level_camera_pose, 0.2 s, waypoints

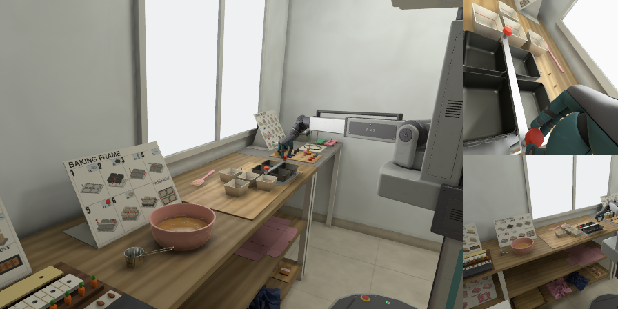R 339 474 1849, -1 100 0, -95 -1 -30, 18, tips 15 29 122, 24 62 123, 7 62 123, -8 31 76, -18 32 68. Base. Camera 570, 1 25 97, 100 -4 0
R585619712499600500405499470018t500500500i500500500m500500500r500500500l500500500 B500500500

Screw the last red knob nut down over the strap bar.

R585619712499600500402499481002t502519494i498489498m499491496r500499496l502500496
